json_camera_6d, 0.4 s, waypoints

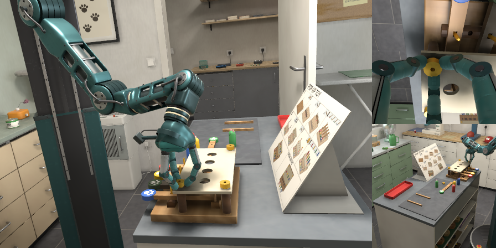R -15 144 777, 10 95 28, 61 -28 74, 19, tips 0 -20 152, 15 9 152, -15 9 152. Base. Camera 466, -10 -96 -28
{"arm": {"position": [-0.015, 0.144, 0.777], "rotation": [-0.784, -0.099, 0.613, 0.613, -0.282, 0.738], "gripper": 0.019, "thumb": [0.000, -0.020, 0.152], "index": [0.015, 0.009, 0.152], "middle": [-0.015, 0.009, 0.152]}, "base": [0.000, 0.000, 0.000]}

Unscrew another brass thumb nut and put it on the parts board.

{"arm": {"position": [-0.017, 0.144, 0.777], "rotation": [-0.962, 0.162, -0.217, -0.253, -0.250, 0.934], "gripper": 0.005, "thumb": [0.000, -0.012, 0.149], "index": [0.005, 0.003, 0.147], "middle": [-0.002, 0.002, 0.146]}, "base": [0.000, 0.000, 0.000]}
